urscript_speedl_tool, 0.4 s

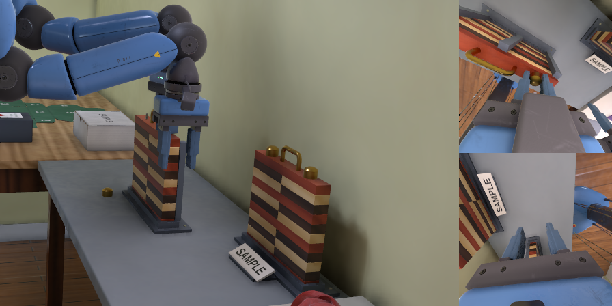R -71 323 1267, -1 100 0, -93 -1 -37, 44. L -111 299 1474, 0 100 0, 66 0 -76, 25. Base. Camera 520, 2 23 97, 100 -9 0

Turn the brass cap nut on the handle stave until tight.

speedl(in_tool([0.000, 0.000, 0.000, 0.00, 0.00, 0.00]), a=5) # right
rq_move(135) # right
speedl(in_tool([0.001, -0.001, 0.000, 0.01, 0.00, 2.09]), a=5) # left
rq_move(255) # left
set_base([0.000, 0.000, 0.000])
